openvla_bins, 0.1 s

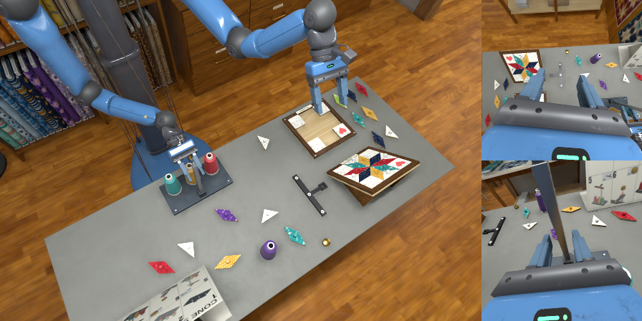R -162 53 1062, 48 88 1, -85 47 -26, 40. L 244 -153 800, 26 85 46, -94 33 -8, 63. Base. Camera 2005, 1 -47 -88

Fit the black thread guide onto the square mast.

124 119 127 130 129 129 110 128 128 128 128 128 128 171 128 128 128
